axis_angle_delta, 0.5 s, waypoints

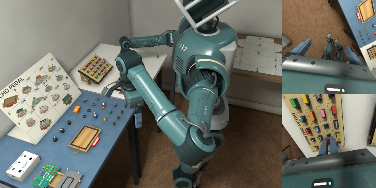R 440 -333 901, 0 0 -100, 96 -27 -1, 8. L 292 337 1206, 0 0 -100, 43 -90 0, 110. Base. Camera 166 948 1817, 12 -75 -65, -99 -12 -4

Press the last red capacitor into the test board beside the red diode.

right position: 0.0 0.0 -2.3; rotation: 0.15 -0.69 0.71 0.7; gripper: 0.0
base: 0.0 0.0 0.0
